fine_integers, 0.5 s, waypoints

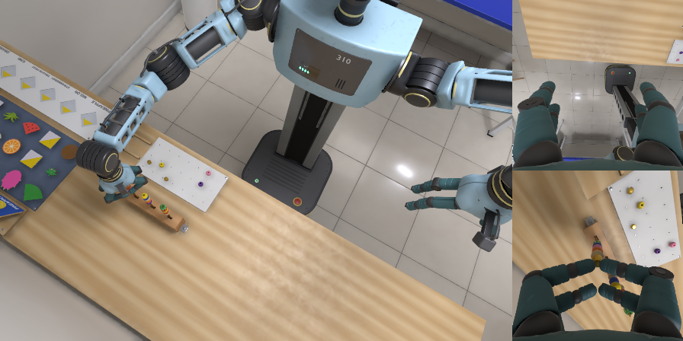R 597 -347 171, 0 0 -100, -87 50 0, 4, tips 19 -10 110, 19 10 110, -19 9 109, -19 -9 109. L 404 341 518, 0 0 -100, 0 -100 0, 112, tips 19 66 131, 19 -66 131, -19 -66 131, -19 66 131. Base. Camera 716 68 1078, -36 -12 -93, -47 88 6
59745,-34720,17094,15766,-27159,-54,363,1859,-1008,11012,1857,974,11046,-1857,862,10939,-1857,-891,10917,40411,34118,51814,31403,30,-26,11170,1858,6609,13105,1857,-6609,13103,-1857,-6609,13103,-1857,6612,13102,0,0,0

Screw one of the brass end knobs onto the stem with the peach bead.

60703,-36023,16986,2976,-31248,-83,0,1859,-536,10650,1857,270,10586,-1857,296,10563,-1857,-323,10545,40432,34132,51796,31392,30,-32,11170,1858,6609,13105,1857,-6609,13103,-1857,-6609,13103,-1857,6612,13102,-6,2,0
